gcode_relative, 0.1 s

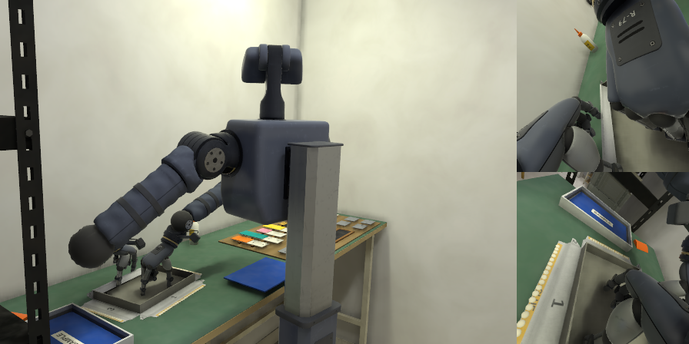R 335 204 17, 0 1 -100, -1 100 1, 53, tips 15 0 124, 15 93 126, 6 43 74, -10 40 66, -21 39 60. L 454 247 30, 14 0 -99, -57 82 -8, 54, tips 16 0 124, 15 -94 125, 6 -43 75, -10 -40 67, -22 -39 60. Base. Camera -765 835 583, 71 -69 -15, -69 -72 3

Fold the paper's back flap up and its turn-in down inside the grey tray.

T1 G91 G1 X0.0 Y0.0 Z0.0 A0.0 B0.0 C0.0 S37.1
T2 G91 G1 X1.5 Y0.7 Z0.2 A-0.7 B-0.6 C-1.9 S52.6
